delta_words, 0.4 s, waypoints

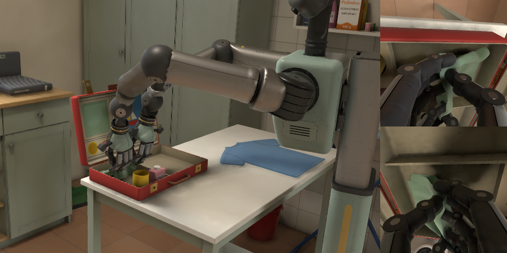R -168 587 1527, -24 97 3, 76 20 -61, 1, tips 0 -9 143, 23 -4 143, 0 10 147, -23 -1 146. L -223 588 1449, -8 97 22, -79 -20 59, 1, tips 0 10 143, 23 6 144, 0 -8 147, -23 -1 145. Base. Camera 662, 2 28 96, 100 -6 0

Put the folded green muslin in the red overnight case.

R right 14 down 12 near 10 tipright 1 close 1t500508497i500500500m500492497r500496497 L right 14 down 12 near 12 tipnear 1 tipright 1 close 1t500491496i500500500m500509497r500502499 B500500500
